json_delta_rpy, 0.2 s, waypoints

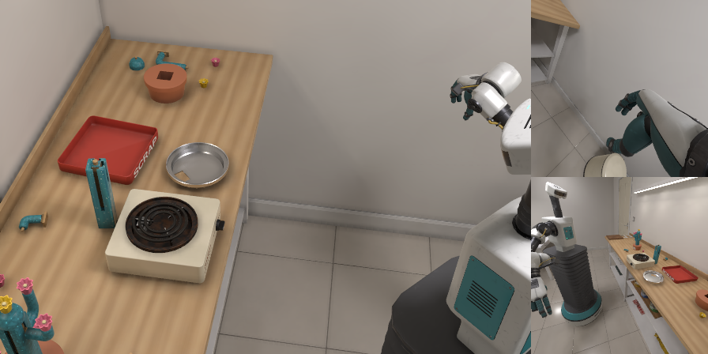R 505 -522 163, 8 -11 -99, 90 -42 12, 54, tips 15 13 124, 23 81 125, 6 82 125, -10 40 66, -21 39 60. Base. Camera -288 827 1282, 56 -46 -70, -61 -79 3

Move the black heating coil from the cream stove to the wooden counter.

{"arm": {"position": {"x": -15.6, "y": 8.0, "z": -15.5}, "rotation": {"roll": 6.1, "pitch": 4.5, "yaw": -3.8}, "thumb": {"thumb_x": 0.0, "thumb_y": -0.2, "thumb_z": 0.0}, "index": {"index_x": 0.0, "index_y": 0.2, "index_z": 0.0}, "middle": {"middle_x": 0.0, "middle_y": 0.2, "middle_z": 0.0}, "ring": {"ring_x": -0.4, "ring_y": 0.2, "ring_z": -0.2}, "little": {"little_x": -0.1, "little_y": 0.0, "little_z": 0.4}}}
